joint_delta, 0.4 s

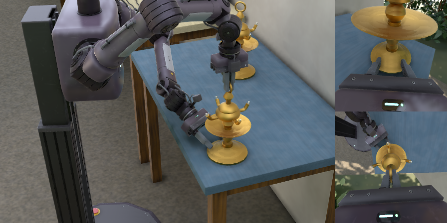R joints 136 18 -128 99 -63 39 -124, 487 -95 1060, 0 0 -100, 94 33 0, 6. L joints 50 37 -106 109 22 -36 -125, 448 -59 818, 65 -58 -49, -67 -74 -1, 56. Torso joints 716. Base. Camera 307 -1537 1910, -1 84 -54, 100 -1 -4

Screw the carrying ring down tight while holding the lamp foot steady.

R463518548487443472785495 L500498503492484505514499 B500500500
